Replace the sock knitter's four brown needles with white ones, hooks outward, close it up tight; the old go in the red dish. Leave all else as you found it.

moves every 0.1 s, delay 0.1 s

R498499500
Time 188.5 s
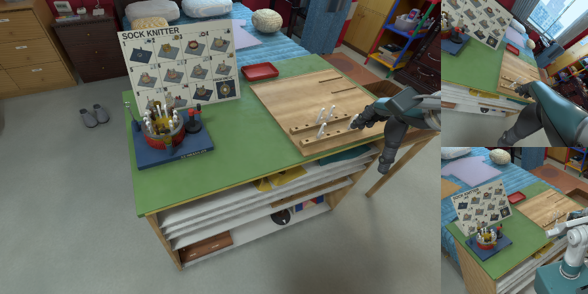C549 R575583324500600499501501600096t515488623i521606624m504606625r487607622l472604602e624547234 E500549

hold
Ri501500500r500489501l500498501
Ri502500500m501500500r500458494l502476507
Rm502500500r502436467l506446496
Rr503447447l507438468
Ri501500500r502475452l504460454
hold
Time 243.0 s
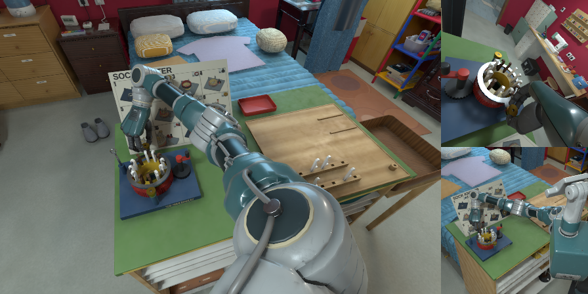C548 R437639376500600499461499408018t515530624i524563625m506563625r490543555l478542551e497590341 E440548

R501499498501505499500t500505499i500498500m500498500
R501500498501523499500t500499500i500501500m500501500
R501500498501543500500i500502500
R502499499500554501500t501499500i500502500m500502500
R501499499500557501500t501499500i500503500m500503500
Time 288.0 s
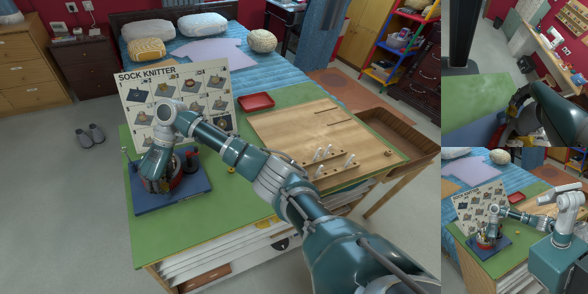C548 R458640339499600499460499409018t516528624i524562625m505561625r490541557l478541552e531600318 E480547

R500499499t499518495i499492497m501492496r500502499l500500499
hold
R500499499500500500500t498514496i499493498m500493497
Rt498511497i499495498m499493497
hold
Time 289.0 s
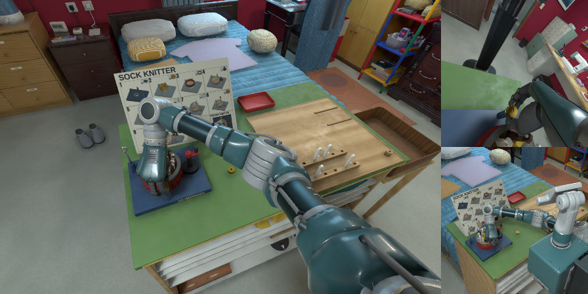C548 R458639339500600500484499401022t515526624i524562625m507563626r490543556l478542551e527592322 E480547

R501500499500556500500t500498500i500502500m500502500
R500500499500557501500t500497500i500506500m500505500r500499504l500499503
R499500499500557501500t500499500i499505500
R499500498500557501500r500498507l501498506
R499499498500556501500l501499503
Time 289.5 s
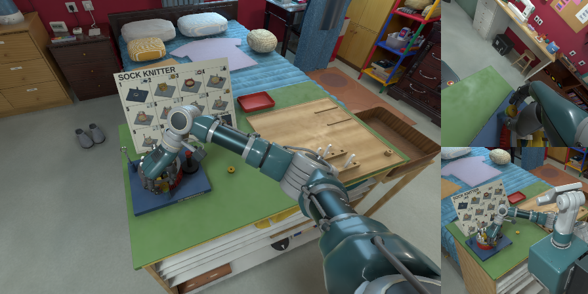C548 R458639339500600500412500453029t515524624i524568625m507568626r490542559l478541553e549600317 E480547

R499500498500556501500r500500504
R499500499500556501500r500500502l500500502e509519482
R498499499500545501500r500500502
R498499499501525501500
Rr500500502l500500502
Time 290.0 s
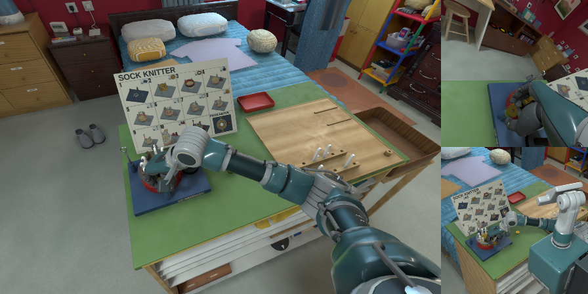C547 R458639339499600500411499546030t515524624i523570625m506569626r490541565l478539558e558609309 E480547

hold
hold
hold
hold
R500500498
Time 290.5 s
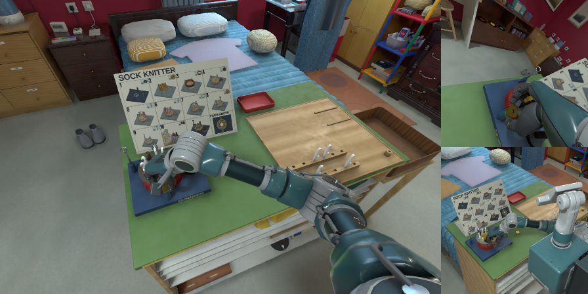C548 R458640339499600500412499548030t515524624i523570625m506569626r490541566l478539559e558609309 E480547

hold
R500501498
hold
hold
hold
Rt500505500i500495500m500494500
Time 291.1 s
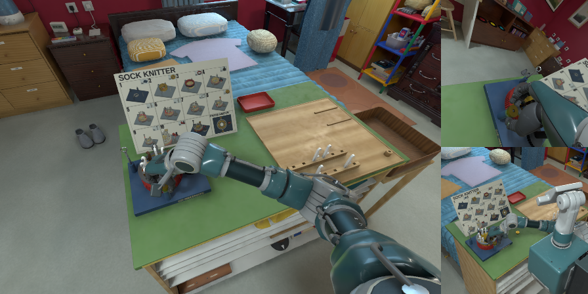C548 R458640339499600501412499548030t515524624i523570625m506569626r490541566l478539559e558610308 E480547

hold
Rt500505500i500495500m500494499
Rt500499500i500495500m500496499
Rt500499500i500495500m500499499
Rt500501500i500499500
Rt501509498i500498499m500496499r500500499l501500500
Rt501514496i499496498m499494498r500500497l501500497
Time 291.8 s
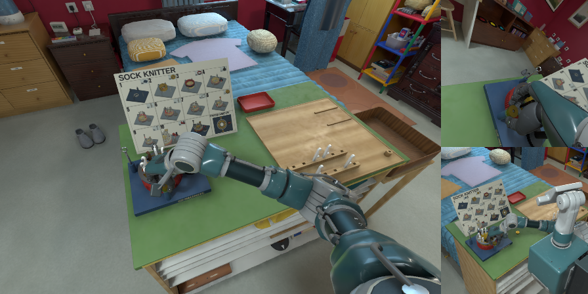C548 R458640339499600500412499548022t515527625i524563626m507564625r490541566l478539559e558610308 E480547

R500499499500488499500t501514496i499495498m499493498
R499499499500467499500i499494498r500500497
R499499499500451499500m500493497r500500497l501500498
R500499499500445500500t500513497i499493498m500492497l501501498
R500498499500444500500t500515496i499492498r500500497l500500498
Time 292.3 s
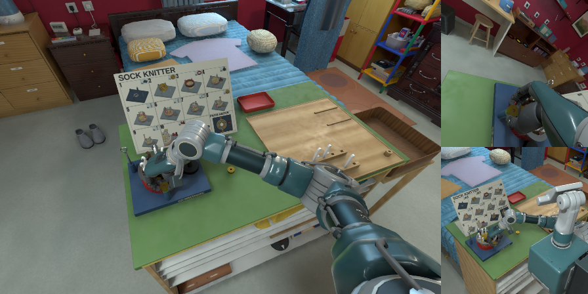C548 R458640339501600500400501494018t516529624i524563625m506563625r490541562l479540555e557603314 E480547

R499498499500443500500t500516495m500491496r500500497l500500498
R499498499499443500500t499516495l500500498
R499498499499443500500i498492497r500501497l500501498
R499498499500443500500l500501498
R499498499501442500500
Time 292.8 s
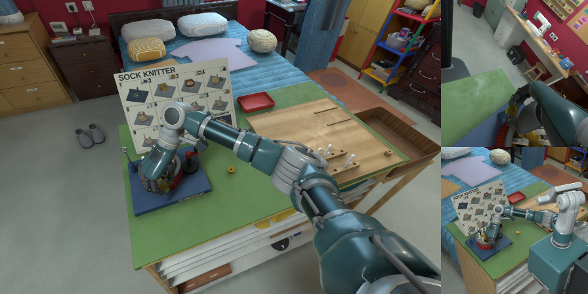C548 R459640339500600500449499414018t517530624i524563625m506563625r490541558l479541552e537595321 E480547

R499498499500454499500m500492497r499501498l500501499
R499498499500475499500
hold
hold
Rt497513496i499493498m501493497r500501499
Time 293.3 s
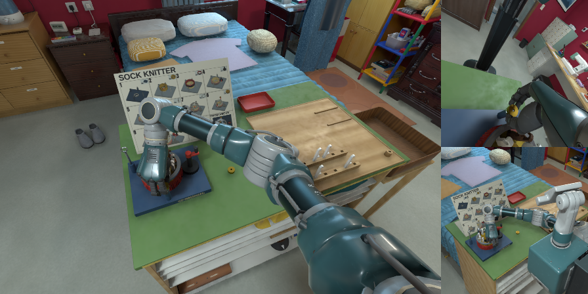C548 R459640339500600499489499401018t516530624i524563625m505563625r490542556l478542551e526591322 E480547

Rt498508498i499495499m501495498
Rt499503500i500498500m500498500r500501500
R499498498500504500500t501500500i500501500m499500500r500499500
R499499499500522500500t500499500m499501500
R499499499500542500500t500499499i499502499m500502499
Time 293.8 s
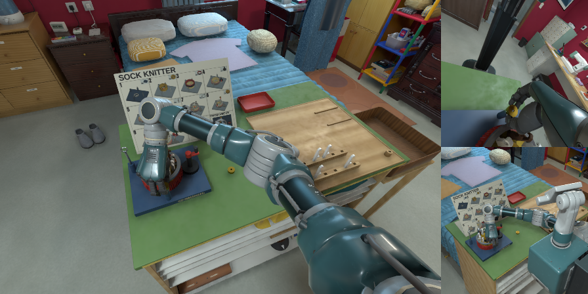C548 R459639339500600500478500402022t517527625i524565625m505564626r490542556l478542551e529592322 E480547

R501500499500554500500t500498500i499502500m500503500
R501499498500557500500t501497500i500504500m500504500e552518490
R500500498500557501500i500503500
R499499498500556501500t500499500m500503500r500499502l500499501
R499500498500555501500t499500500r500499504l501497503
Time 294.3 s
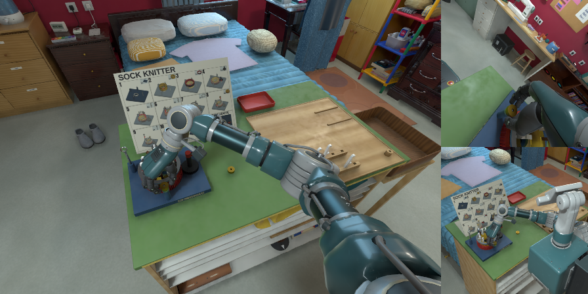C548 R458639339501600500408500461029t517525625i523568625m505568625r490541556l478541551e552600317 E480547

R499500498500555501500m501501500r500499507l500498505
R499500498500554501500t499500500i500501500l500499503
R499500499500552501500r500499504l500500502
R499499499500537501500r500500502l501500502
R499500499501518500500r500500502
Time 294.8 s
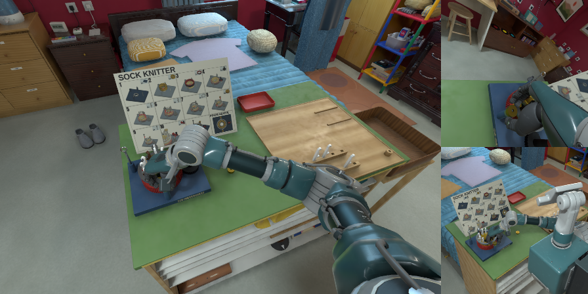C548 R458639339499600499409500541030t516525625i523569625m506569625r490540563l478539556e559605312 E480547

Rr500500502
Rr500500502l500500502
hold
Rt499505500i500497500m500495500l500500502
Ri500496500
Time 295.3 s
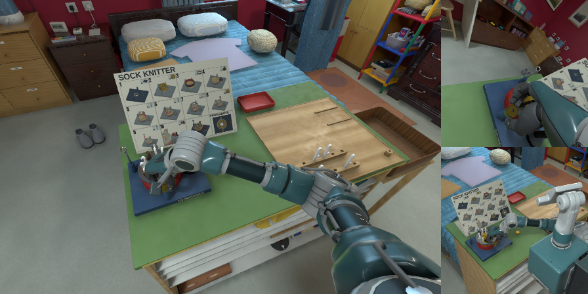C548 R458639339500600500412500548028t515525625i523569625m506568625r490540566l479539559e559607310 E480547

Rt500505500m500495500
Rt500500499i500496501m500495500
Ri500496501m500495500
Ri500496500m500499499
R500500499500492500500i500493499m500500499
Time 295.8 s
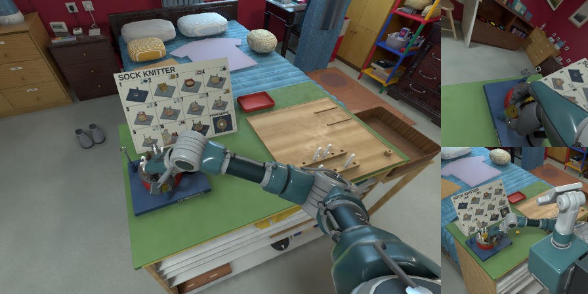C548 R458639339500600500412500548022t515526624i523563626m506562626r490540566l479539559e559607310 E480547

R500500498500473500500i500497499m500498499
R500500499500456499500t501508499i500496499m500494499r500500499l500500499
R501500499500448499500t501513497i499493498m499492498r500500497l501500497e491484514
R501500499500446500500t501517496i498490497m499490497
R500500498500444500500r500500497
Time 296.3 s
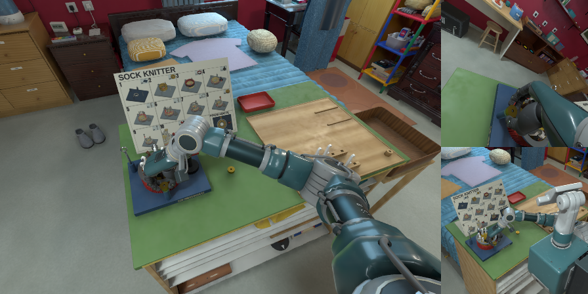C548 R458639339500600500400500491019t516528624i524562626m506561625r490540564l479539558e558601315 E480547

R500500498500443500500i498488496r500500497l501500498
R500500498500443499500l500500498
R501500499500443499500t500516495r500500497l500500498
R501500499500443499500r500500497l500500498
R501500499500448499500
